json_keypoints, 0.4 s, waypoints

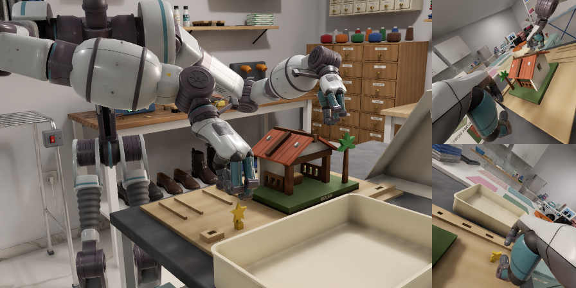R 744 248 79, 8 2 -100, 97 23 8, 13, tips 24 35 133, 26 81 135, 9 54 93. L 423 654 137, 26 -6 -96, -94 20 -27, 13, tips 24 -35 133, 26 -82 135, 8 -55 93. Camera 1518 12 396, -94 24 -24, 26 97 -3
{"right": {"points": [734.7, 245.6, 198.4, 728.4, 244.1, 77.5, 760.0, 251.6, 80.1], "thumb": [23.9, 34.7, 133.2], "index": [25.8, 81.5, 135.0], "middle": [8.9, 54.1, 92.9]}, "left": {"points": [392.1, 661.2, 252.6, 408.0, 657.5, 132.5, 439.0, 650.8, 141.4], "thumb": [23.9, -34.7, 133.3], "index": [25.7, -81.5, 135.4], "middle": [8.3, -54.5, 92.5]}}

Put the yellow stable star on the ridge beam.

{"right": {"points": [735.5, 244.5, 197.8, 728.6, 243.8, 76.8, 761.2, 251.5, 79.6], "thumb": [23.9, 34.6, 133.1], "index": [26.4, 82.0, 135.0], "middle": [8.9, 54.1, 92.3]}, "left": {"points": [390.4, 662.6, 247.7, 405.2, 658.2, 127.6, 436.7, 651.2, 136.3], "thumb": [24.0, -34.2, 133.5], "index": [25.3, -80.9, 135.4], "middle": [8.9, -54.0, 92.4]}}
